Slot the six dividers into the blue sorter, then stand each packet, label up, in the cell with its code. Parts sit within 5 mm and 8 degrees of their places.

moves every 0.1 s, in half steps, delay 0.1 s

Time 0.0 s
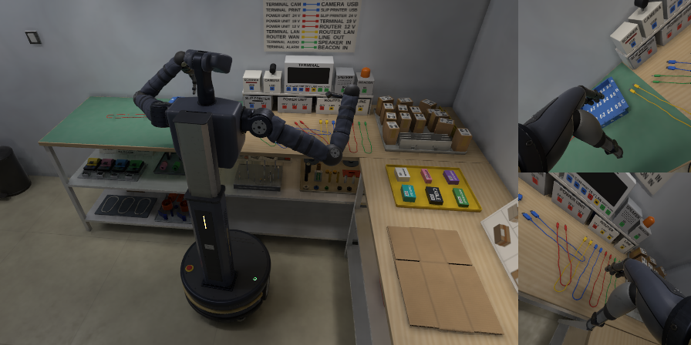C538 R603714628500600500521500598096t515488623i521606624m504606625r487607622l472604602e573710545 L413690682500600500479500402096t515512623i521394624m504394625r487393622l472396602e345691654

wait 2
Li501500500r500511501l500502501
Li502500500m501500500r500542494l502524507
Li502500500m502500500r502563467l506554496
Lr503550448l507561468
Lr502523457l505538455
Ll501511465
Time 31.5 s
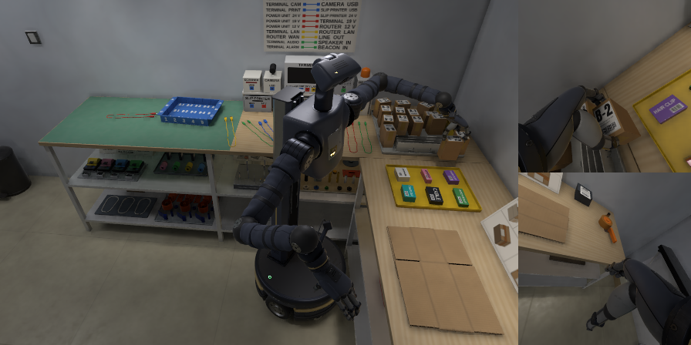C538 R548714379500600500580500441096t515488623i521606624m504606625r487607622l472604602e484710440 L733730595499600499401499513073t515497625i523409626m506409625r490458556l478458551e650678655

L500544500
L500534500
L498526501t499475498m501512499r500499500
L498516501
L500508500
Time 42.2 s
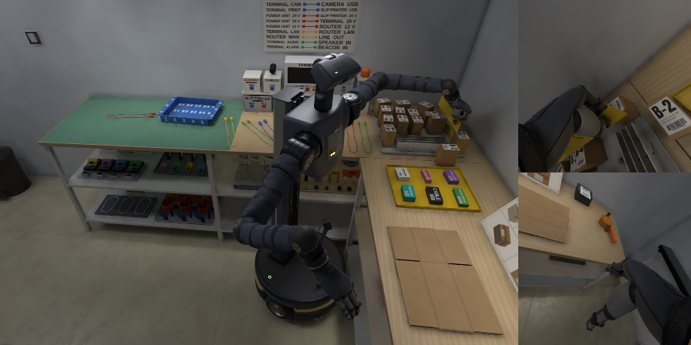C538 R548714379500600500580500441096t515488623i521606624m504606625r487607622l472604602e484710440 L739718614503599514401501513000t514459624i521447625m504446625r490457556l478458551e647677657

L417502424
L415502425
L417504424499498503500
L418504426
L417502424
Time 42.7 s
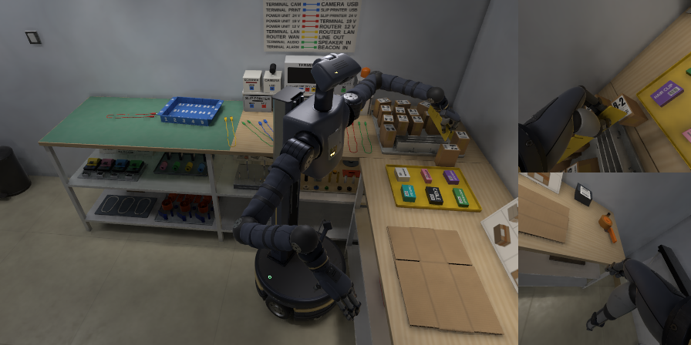C538 R548714379500600500580500441096t515488623i521606624m504606625r487607622l472604602e484710440 L717719595503599514401501512000t514459624i521447625m504446625r490457556l478458551e646677658

L417502424
L417502424
L417502424
Re500500500 L418502426e549496454
L420502427
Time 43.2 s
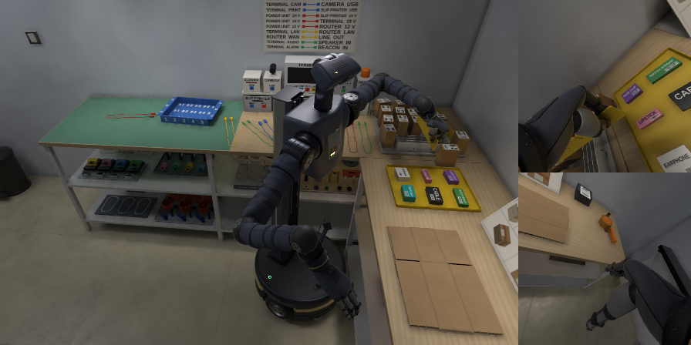C538 R548714379500600500580500441096t515488623i521606624m504606625r487607622l472604602e484710440 L695719575502599514401501512000t514459624i521447625m504446625r490457556l478458551e655677650

L424500429
L434502442
L453500458
L472500477
hold
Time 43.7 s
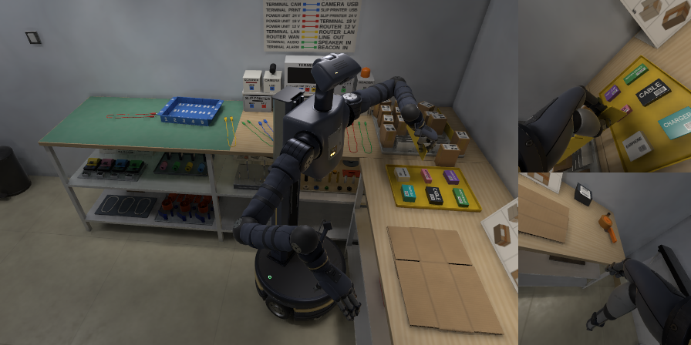C538 R548714379500600500580500441096t515488623i521606624m504606625r487607622l472604602e484710440 L679719560502599514401500513000t514459624i521447625m504446625r490457556l478458551e667676636

Lt503476489i500514494
L500500500
hold
B500500504
Li495511495m501512494 B500500516
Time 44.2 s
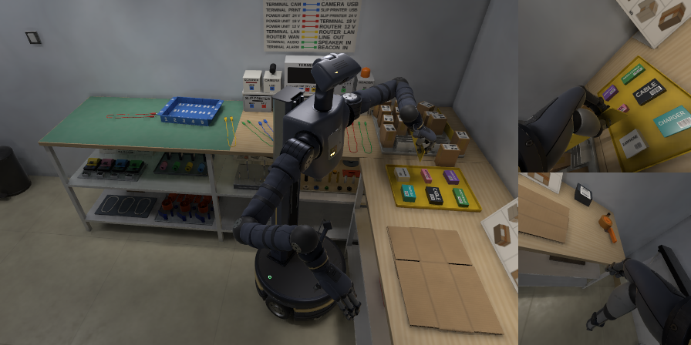C538 R548714379500600500580500441096t515488623i521606624m504606625r487607622l472604602e485710440 L678719560502599514401500512000t514459624i525449625m505446625r490457556l478458551e667676636

B500500534
R504498502 L502500503 B500500550
R507498503 B500500562
L500500504 B500500567
L499500503 B500500566
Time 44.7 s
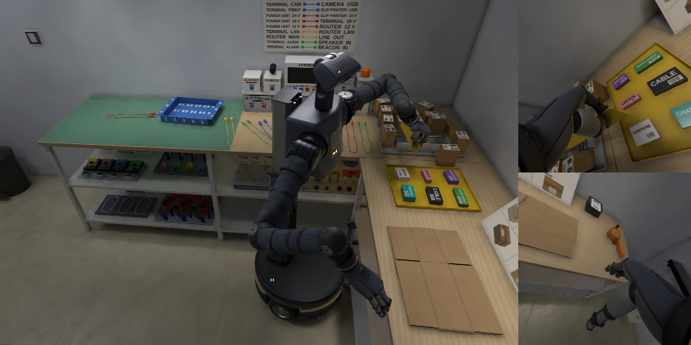C538 R577714381500600500589500454096t515488623i521606624m504606625r487607622l472604602e507710430 L676719580499599514400500496000t514459624i522448625m508446625r490457556l478458551e650676656

B500500559
B500500548
B500500533
L501500497 B500500515
R495500496 L500500496t504476489m497512493 B499500505
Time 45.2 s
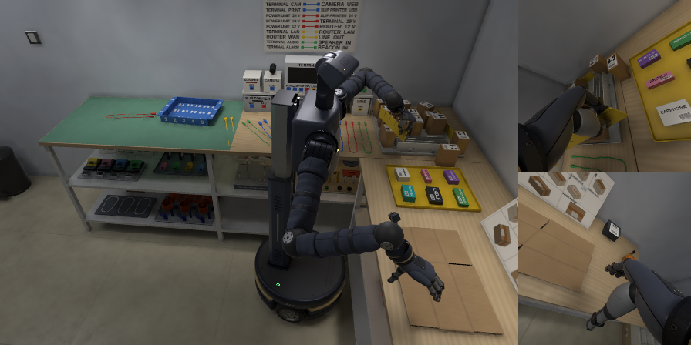C538 R607714389500600500596500471096t515488623i521606624m504606625r487607622l472604602e527710425 L670719602497599513402500479000t514459624i522448625m508446625r490457556l478458551e633676671

B497500504
R497502499 B494500510
B492500514
B492500515
R498498501 B492500514
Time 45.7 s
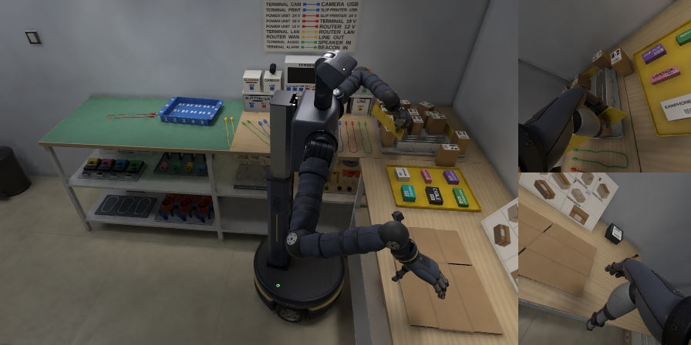C538 R610714391500600500596500474096t515488623i521606624m504606625r487607622l472604602e529710425 L666719606496599514403500476000t513459624i522448625m504446625r490457556l478458551e627676674

B493500512
B495500509
hold
hold
hold
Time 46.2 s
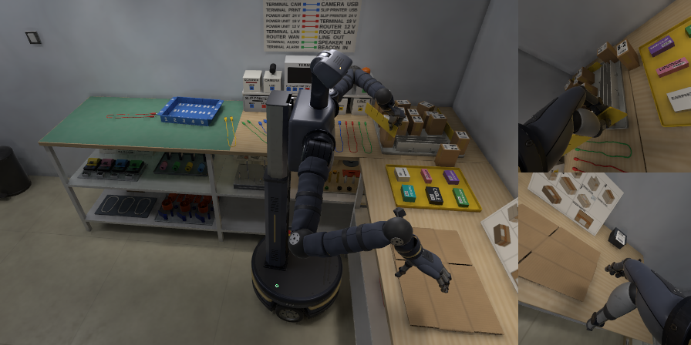C538 R612714394500600500597500477096t515488623i521606624m504606625r487607622l472604602e530710425 L661719611496599513404500473000t513459624i522448625m504446625r490457556l478458551e622676677

hold
hold
hold
hold
hold
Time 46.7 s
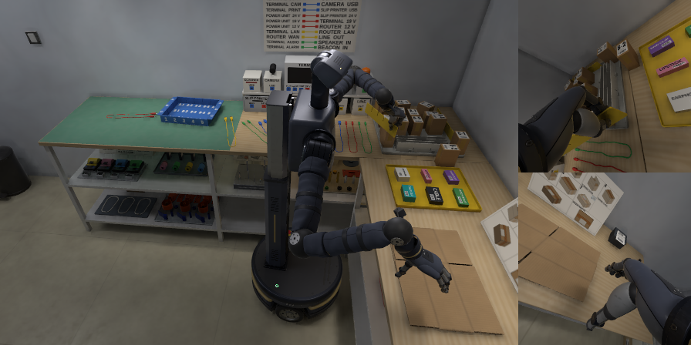C538 R612714394500600500597500477096t515488623i521606624m504606625r487607622l472604602e530710425 L662719611496599513404500473000t513459624i522448625m504446625r490457556l478458551e622676677

hold
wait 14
B500500504
B500500517
R501500502 B500500536
L500500504 B500500551
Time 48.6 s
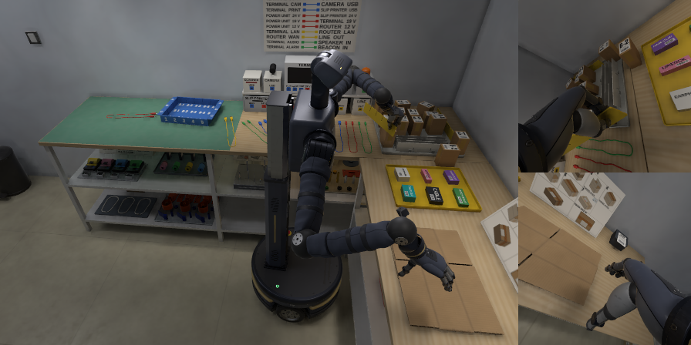C538 R620714397500600500598500481096t515488623i521606624m504606625r487607622l472604602e536710425 L659719616495599513405500468000t513459624i522448625m504446625r490457556l478458551e616676680

R505498504 B500500555
B499500551
B497500540
R493498500 L495498499 B499500516
R493500497 B497500507
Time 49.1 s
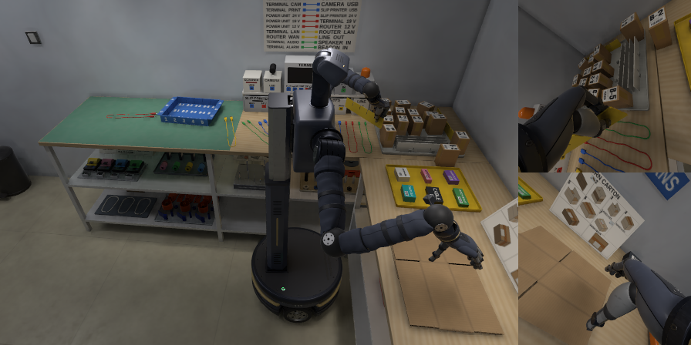C538 R643713411500600500600500496096t515488623i521606624m504606625r487607622l472604602e556710425 L648719633494599512411500455000t513459624i522448625m504446625r490457556l478458551e596676689

B492500513
B485500526
B479499538
R496494505 B474499548
L495498503 B469499557
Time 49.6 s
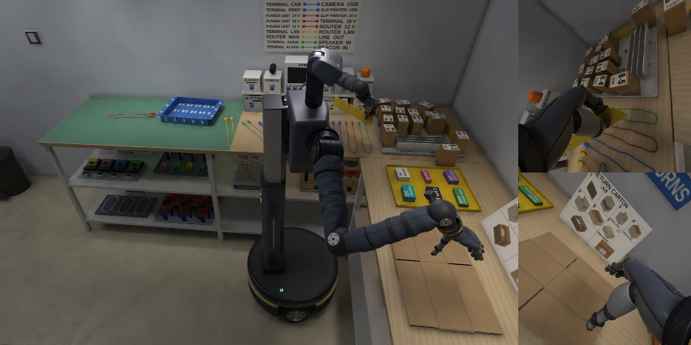C538 R649714421500600500600500507096t515488623i521606624m504606625r487607622l472604602e561710427 L631719643492599512416500445000t513459624i522448625m504446625r490457556l478458551e574676694

R500500500 B464498564
R500500500 B460497572
B457497576
B455497578
B454497580
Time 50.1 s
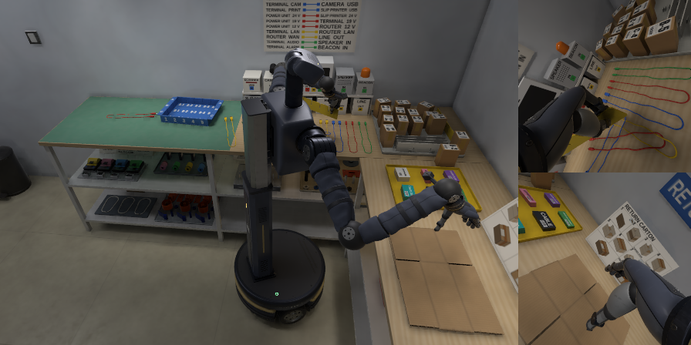C538 R660713452500600500595500532096t515488623i521606624m504606625r487607622l472604602e573710434 L585719661490599509433500426000t513459624i522448625m504446625r490457556l478458551e516676695

L499498498 B454497581
B454496580
L500500500 B456497578
R500500500 B458497573
L502500499 B461497567
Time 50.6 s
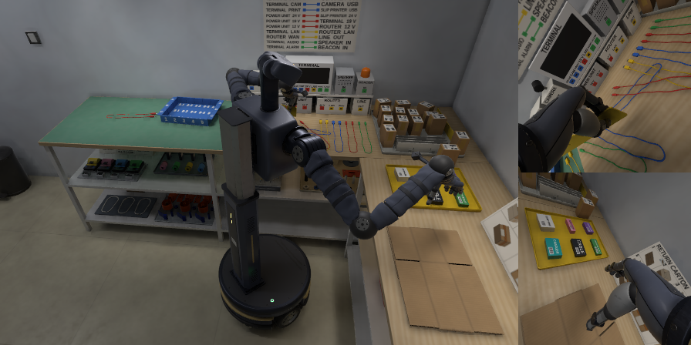C538 R662713487500600500581500558096t515488623i521606624m504606625r487607622l472604602e584710445 L530719666488599506457500410000t513459624i522448625m504446625r490457556l478458551e454676678

B465497562
B470498552
R502502499 B475498542
L504500500 B480499532
R502502499 B487499523
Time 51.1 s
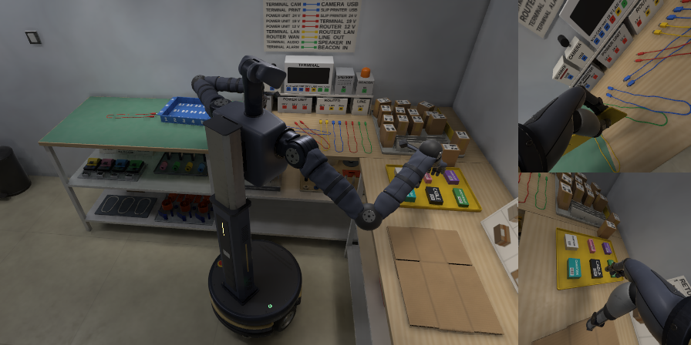C538 R658714509500600500569500572096t515488623i521606624m504606625r487607622l472604602e589710453 L495719660487599503475500403000t513459624i522448625m504446625r490457556l478458551e418676659

B493499512
R503502498 L505502501
hold
L501500502
hold
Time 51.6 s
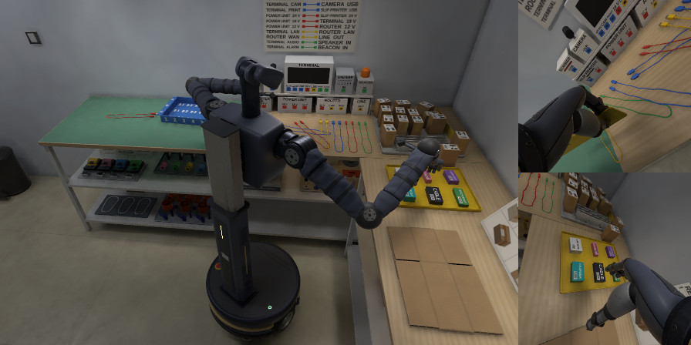C538 R657714511500600500568500574096t515488623i521606624m504606625r487607622l472604602e589710454 L492719659486599503477500403000t513459624i522448625m504446625r490457556l478458551e415677656

hold
hold
R500500500 Lt505477490m501513493
hold
hold
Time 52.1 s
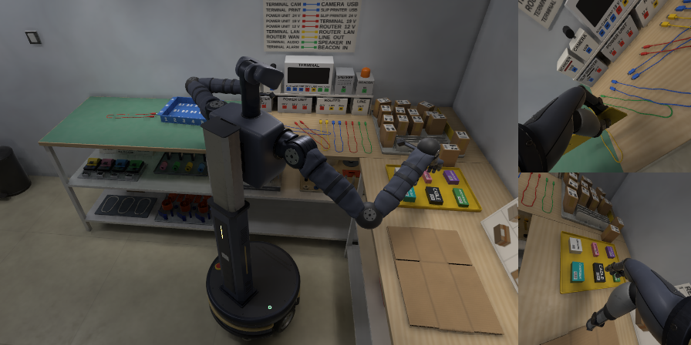C538 R657714511500600500568500574096t515488623i521606624m504606625r487607622l472604602e589710454 L491719659486599503477500403000t514459624i522448625m507446625r490457556l478458551e414677656

hold
L498502515 B500500500
L495504534
L487506559503498501500
L481510580
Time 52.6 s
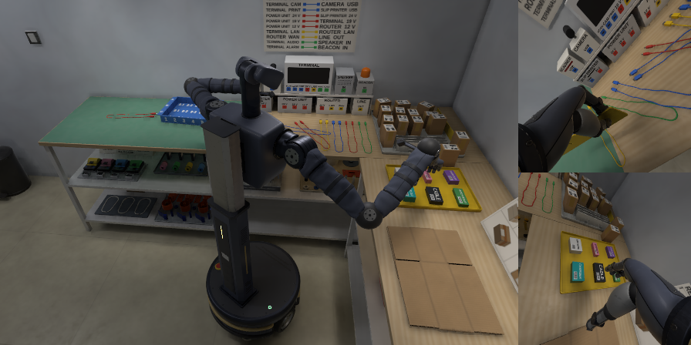C538 R657714511500600500568500574096t515488623i521606624m504606625r487607622l472604602e590710454 L490720666486599504478500403000t514459624i522448625m507446625r490457556l478458551e411677655

L475512593504498500500
L470510598
L464510599504500500500
L459510598
L454510594504498500500
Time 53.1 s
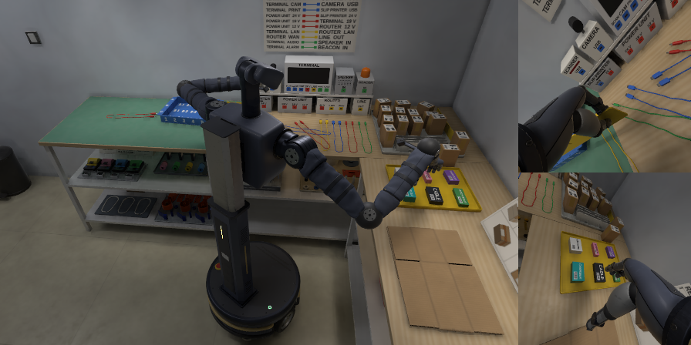C538 R657714511500600500568500574096t515488623i521606624m504606625r487607622l472604602e590710454 L482723692486599506478503402000t514459624i522448625m507446625r490457556l478458551e403678649

L450510591506498499500
L446510589
L443510586504498500500
L436510583504498500500
L435508582
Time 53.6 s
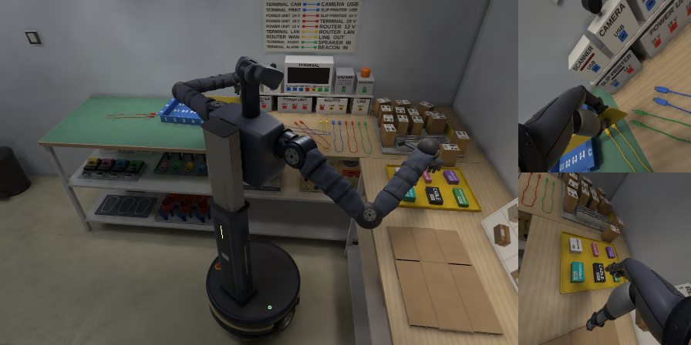C538 R657714511500600500568500574096t515488623i521606624m504606625r487607622l472604602e589710454 L467726715486599509480506402000t514459624i522448625m507446625r490457556l478458551e398678646

L430508578504500500500
L428508574504498500500
L424510572504498500500
L422512568504498500500
L420514565
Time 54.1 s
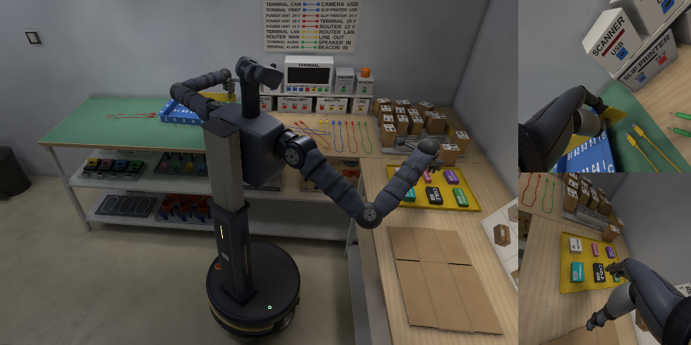C538 R657714511500600500568500574096t515488623i521606624m504606625r487607622l472604602e589710454 L448729735486598511481508402000t514459624i522448625m507446625r490457556l478458551e397679644

L418518562504500500500
L418526557504500500500
L417532553504498500500
L419532547
L424530541
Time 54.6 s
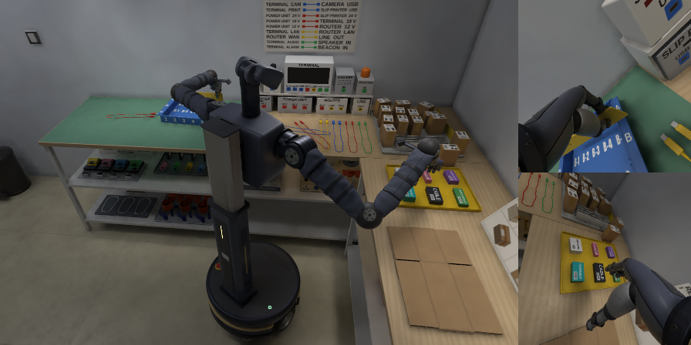C538 R657714511500600500568500574096t515488623i521606624m504606625r487607622l472604602e589710454 L426736750487598513482511402000t514459624i522448625m507446625r490457556l478458551e398680646

L442522531503500501500e511502510
L463514520e508498509
L483504510503498501500
hold
L500500500
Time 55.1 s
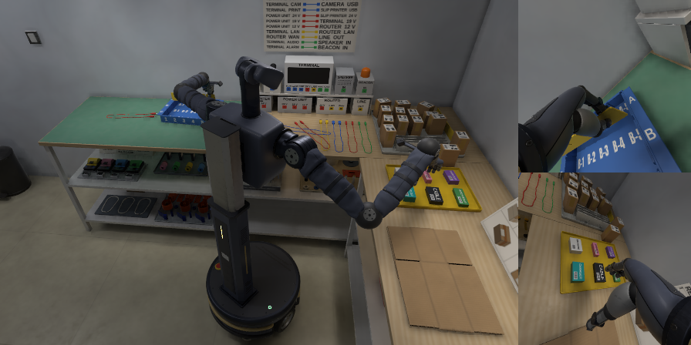C538 R657714511500600500568500574096t515488623i521606624m504606625r487607622l472604602e589710454 L417739755487598514483512402000t514459624i522448625m507446625r490457556l478458551e401680648

hold
Lt505476489i499511495m498513492
hold
hold
Li497509496m496514491
L497500499499500498500
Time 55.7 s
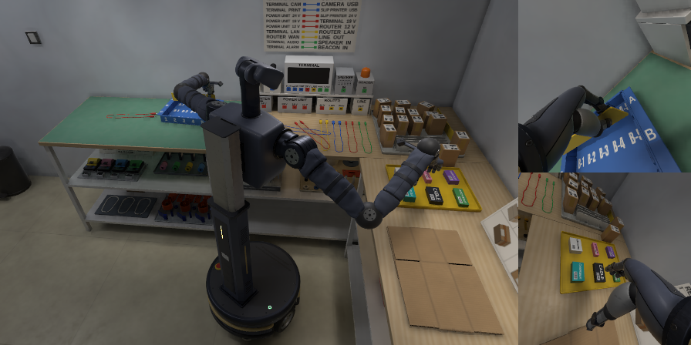C538 R657714511500600500568500574096t515488623i521606624m504606625r487607622l472604602e590710454 L417739755486598515483512402000t515460624i525448625m509447624r490457556l478458551e401680648

L497500499498500497500
L496500500500500496500t505476489i497511496m501510495
L496504500500500496500
L496508500498500497500
L500512500
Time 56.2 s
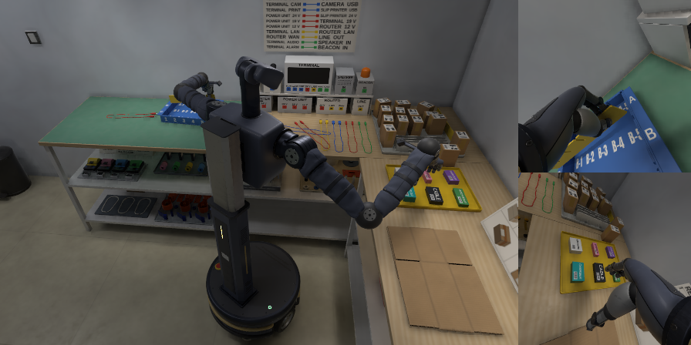C538 R657714511500600500568500574096t515488623i521606624m504606625r487607622l472604602e590710454 L416740755490599513483512402000t516459624i525447626m505447624r490457556l478458551e401681648

L500514500
L500516500
L500516500
L500516500501500502500
L498514501502500503500
